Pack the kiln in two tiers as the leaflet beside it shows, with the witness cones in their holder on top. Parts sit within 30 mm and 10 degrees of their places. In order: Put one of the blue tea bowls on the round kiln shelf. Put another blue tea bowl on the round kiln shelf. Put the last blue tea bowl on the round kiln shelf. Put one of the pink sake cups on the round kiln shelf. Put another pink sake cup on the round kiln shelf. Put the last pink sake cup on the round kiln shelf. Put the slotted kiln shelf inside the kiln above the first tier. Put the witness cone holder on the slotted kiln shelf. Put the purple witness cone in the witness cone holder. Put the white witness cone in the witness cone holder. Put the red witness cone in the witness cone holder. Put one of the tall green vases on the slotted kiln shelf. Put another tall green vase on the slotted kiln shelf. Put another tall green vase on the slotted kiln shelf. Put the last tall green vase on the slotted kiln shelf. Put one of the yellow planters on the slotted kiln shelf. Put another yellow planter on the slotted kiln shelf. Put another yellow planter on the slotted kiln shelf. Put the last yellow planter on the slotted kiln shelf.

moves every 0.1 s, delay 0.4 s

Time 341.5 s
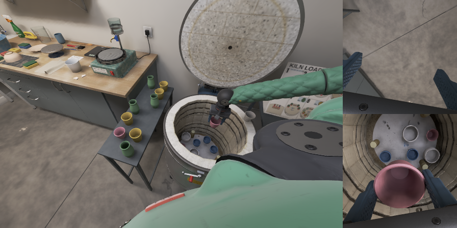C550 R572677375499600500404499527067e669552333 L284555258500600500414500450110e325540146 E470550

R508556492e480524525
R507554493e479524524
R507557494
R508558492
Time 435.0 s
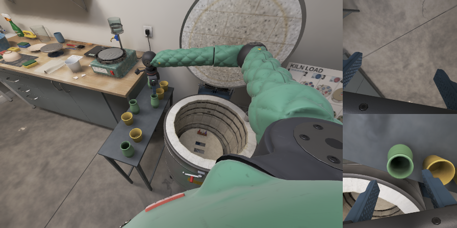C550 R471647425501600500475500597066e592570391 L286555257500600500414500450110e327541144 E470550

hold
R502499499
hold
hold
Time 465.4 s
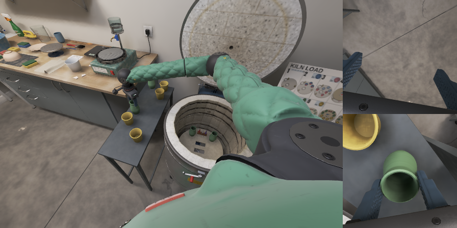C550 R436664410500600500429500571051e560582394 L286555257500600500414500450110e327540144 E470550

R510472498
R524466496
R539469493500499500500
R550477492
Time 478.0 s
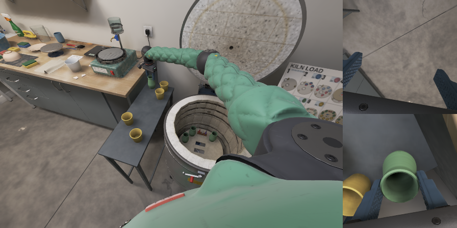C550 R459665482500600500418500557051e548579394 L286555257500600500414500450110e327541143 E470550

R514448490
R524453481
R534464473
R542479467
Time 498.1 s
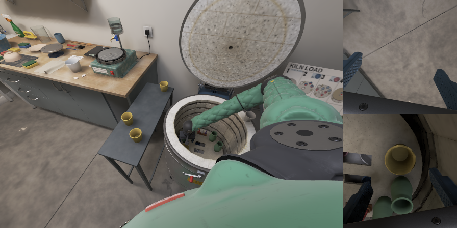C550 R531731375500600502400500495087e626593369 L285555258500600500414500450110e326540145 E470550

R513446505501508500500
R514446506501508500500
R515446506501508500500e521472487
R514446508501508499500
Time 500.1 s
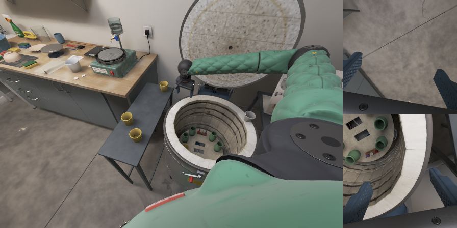C550 R520653426507599510414500551087e630566373 L285555258500600500414500450110e325540144 E470550

R469501546502507499500e449506524
R470501544502506500500
R470502544502506500500
R472501542502505499500
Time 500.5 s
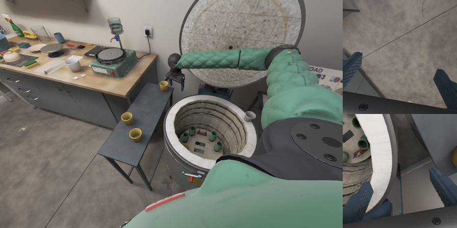C550 R507654444509599511420500560087e613569383 L285555257500600500414500450110e326541144 E470550

R474501539502505499500
R478500534501504500500
R484500526501503500500
R491499515
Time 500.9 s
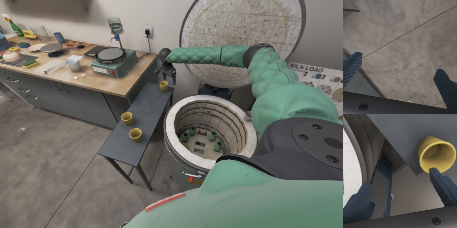C550 R495655463511599512426500567087e594571390 L285555257500600500414500450110e326541144 E470550

hold
R502499500
hold
R501502500500500500508
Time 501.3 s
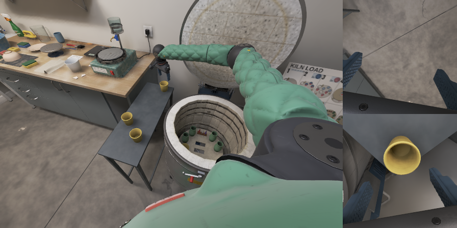C550 R487655473512599512429501571087e581572393 L286555257500600500414500450110e327541143 E470550

R501514500
R500528500
R501536499
R502534499
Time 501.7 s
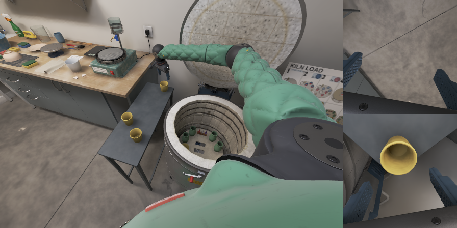C550 R487655474512598512429500571087e580573393 L286555257500600500414500450110e326541144 E470550

R502528500501500501500
R501521499
R501511499
hold
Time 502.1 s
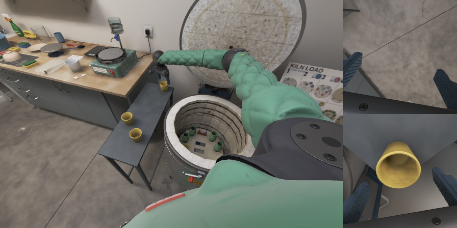C550 R487669474513599512429501571095e577579392 L286555257500600500414500450110e326541144 E470550

hold
hold
R501499500500500500494
hold
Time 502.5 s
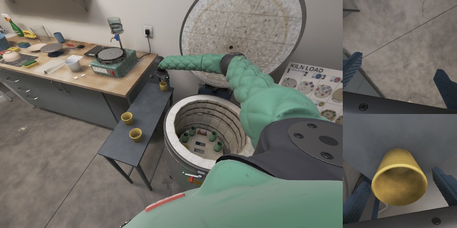C550 R487675474512598513429500571095e576581392 L286555257500600500414500450110e326541144 E470550

hold
R502499499500500500494
hold
R501499499500500500494
hold
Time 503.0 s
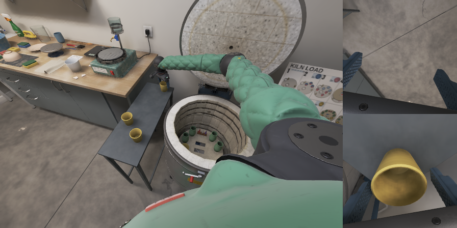C550 R487675474512598512429500571089e576582392 L286555257500600500414500450110e326541144 E470550

R501499500500500500494
hold
R502498500500500500494
hold
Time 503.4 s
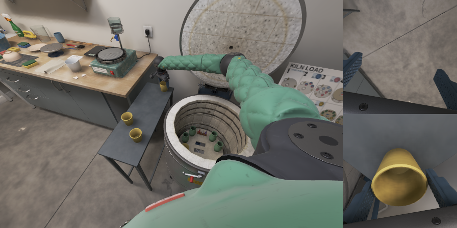C550 R487675474512598512429500571077e576582392 L286555257500600500414500450110e326541144 E470550

hold
R501496499
R503484496
R508471492
R518467482
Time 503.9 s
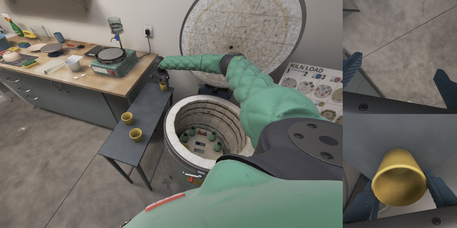C550 R487675474512598512429500571071e576582392 L286555257500600500414500450110e326541144 E470550

R528469470500501501500
R535479462499502500500e541487491
R538487460499503500500
R538494458499504500500
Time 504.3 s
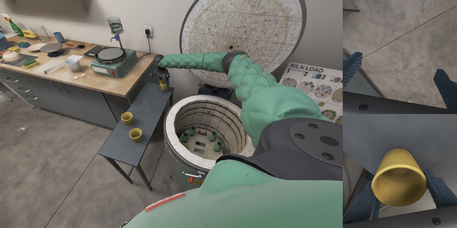C550 R489667472512598513429500570071e584577391 L286555257500600500414500450110e327541143 E470550

R539498458499504500500
R539500457499504500500
R539500458499504500500
R540500456500505500500
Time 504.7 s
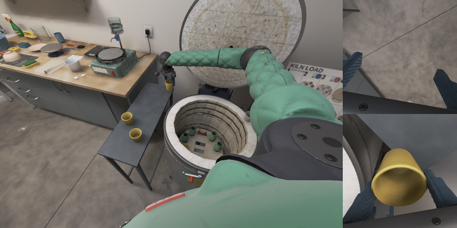C550 R502660457512598513431499573071e604572386 L286555257500600500414500450110e326541144 E470550

R540499456500505500500
R540499457499505500500e535491478
R540500458499504500500e532490478
R539500458499505500500
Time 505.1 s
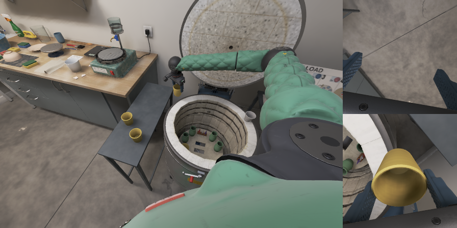C550 R518660439513598512436499576071e623570377 L285555257500600500414500450110e326541144 E470550

R540501456499505500500
R538499458500505500500
R539500458500505500500
R539502458499505500500
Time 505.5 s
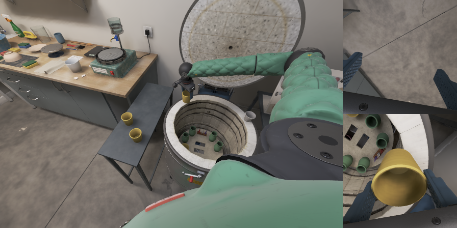C550 R534660422514598511441499581071e639565366 L285555258500600500414500450110e325541144 E470550

R539503458499505500500
R538507458500505500500
R538511458500506500500
R536517461499505500500
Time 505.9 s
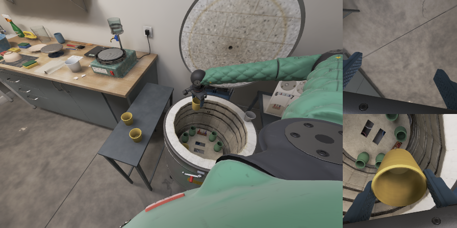C550 R550660404514598510447499585071e653561353 L285555258500600500414500450110e325540144 E470550

R536522461499505500500
R533528464500505500500
R530533467500505500500
R526538471500505500500
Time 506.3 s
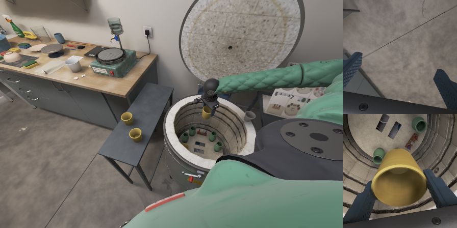C550 R565664388515598509454499589071e664555339 L285555258500600500414500450110e325540145 E470550

R524543474500505500500
R520546478500504500500
R518549480500504500500
R515550482500504500500
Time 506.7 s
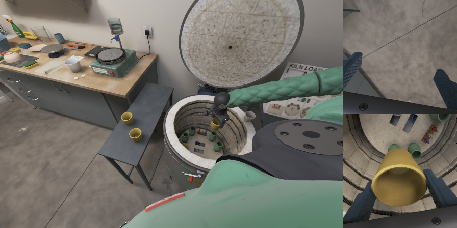C550 R578677373516599507460500592071e668553334 L285555258500600500414500450110e325540145 E470550

R514550484500504500500
R513552485500504500500e484523521
R511552488500504500500e482526521
R509554491500503500500e479529523
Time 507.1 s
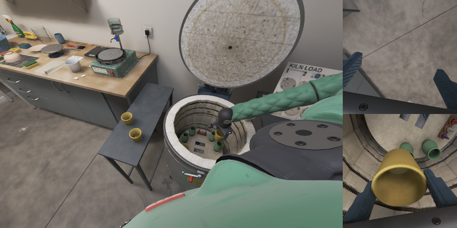C550 R586697365516598506466500594071e665558337 L285555258500600500414500450110e325540145 E470550

R507555491500503500500
R504554496
R503552497
R501549498
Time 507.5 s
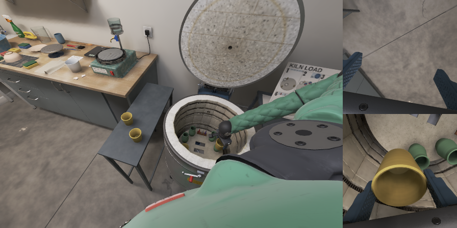C550 R591720359517598505472500596071e658569345 L285555258500600500414500450110e325540145 E470550

R500544499
R500535499
R500527499
R500515500
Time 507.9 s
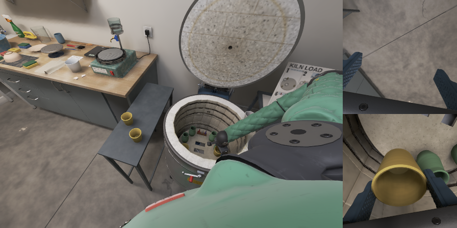C550 R593743357517598505474500596071e649584352 L285555258500600500414500450110e325540145 E470550

hold
hold
hold
hold
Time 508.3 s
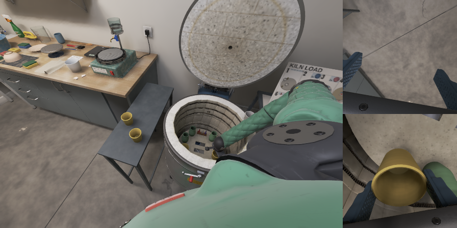C550 R592757357517598505474500596071e643593354 L285555258500600500414500450110e325540145 E470550

R500509499e491507505
R499518498e486514507
R499519498
R500513499
R500506499
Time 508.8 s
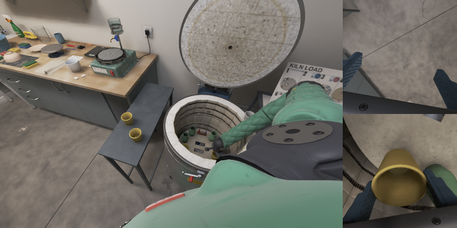C550 R593758357517598505474500596071e642594355 L285555258500600500414500450110e325540145 E470550

hold
hold
R501500500
R501501500500500500515
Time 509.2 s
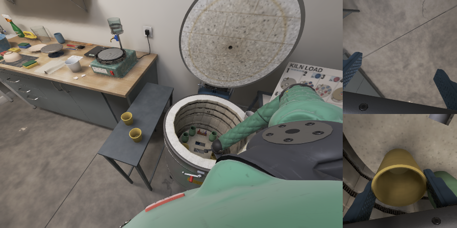C550 R592765356517598505474500596071e639598355 L285555258500600500414500450110e325540145 E470550

hold
hold
hold
R501496499
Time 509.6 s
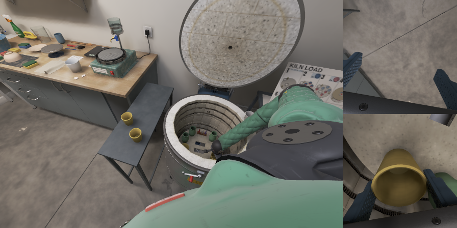C550 R592765357517598505474500596071e639598356 L285555258500600500414500450110e325540145 E470550

R501484499
R501469500
R500456500
R500448500
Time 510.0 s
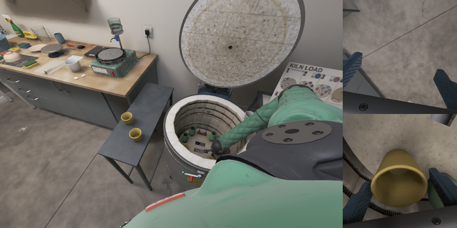C550 R592765356517598505474500596086e639598355 L285555258500600500414500450110e325540145 E470550

R500445500
R500443502499501501500e523461488
R498445504e521462488
R496444506499500501500
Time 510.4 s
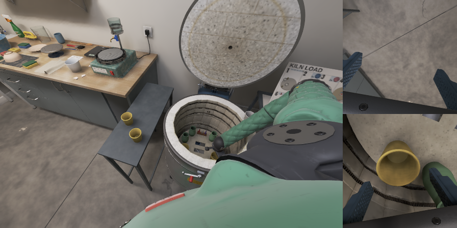C550 R592749357517598505473500596086e647586352 L285555258500600500414500450110e325540145 E470550

R495445508
R494446511500500501500
R492445515500500502500
R491446516
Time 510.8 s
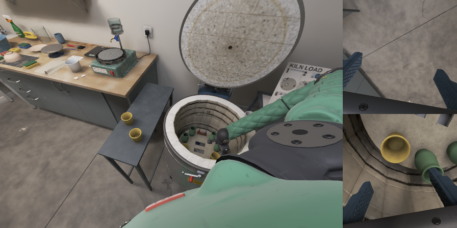C550 R591725359516599504474500597086e657570346 L285555258500600500414500450110e325540145 E470550

R490447518499500501500
R489447519499500501500
R488448519
R486450518500500502500
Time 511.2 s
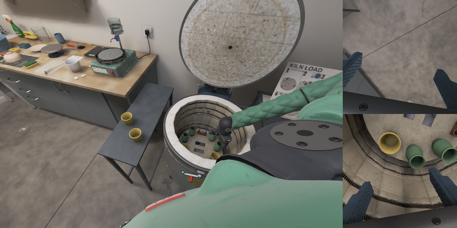C550 R588703364514599504474500596086e665559338 L285555258500600500414500450110e325540145 E470550

R481449517
R476452514499500502500
R468456511
R462461508499500501500
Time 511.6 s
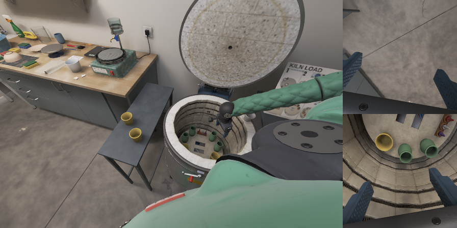C550 R582681372512599504474500596086e669551331 L285555258500600500414500450110e325540145 E470550

R456468504500500502500
R452474501
R449480497500500501500
R446485494499500502500e470516541
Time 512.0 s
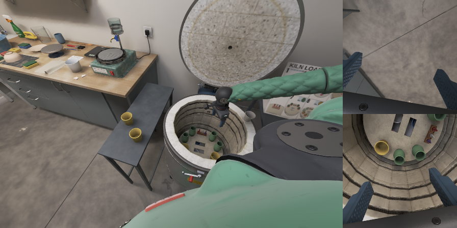C550 R569662377510599503474500596086e668551333 L284555258500600500414500450110e325540146 E470550

R445490492
R443492491500500502500
R443497487
R447500487499500502500
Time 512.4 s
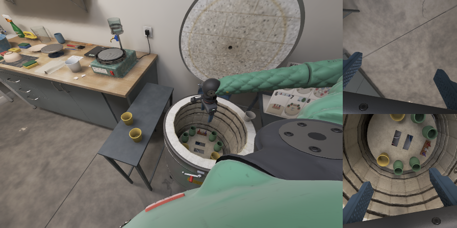C550 R548654376508600502474500597086e660557345 L285555258500600500414500450110e325540145 E470550

R445501487
R447501488500500502500e451519537
R447501487500500502500e448519535
R446501487500500502500e446519533
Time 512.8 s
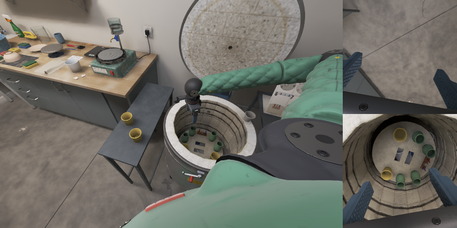C550 R525653371506600502474500597086e643565362 L285555258500600500414500450110e325540145 E470550

R447501487499500502500e444517530
R447500487
R447501487500500502500
R446502487
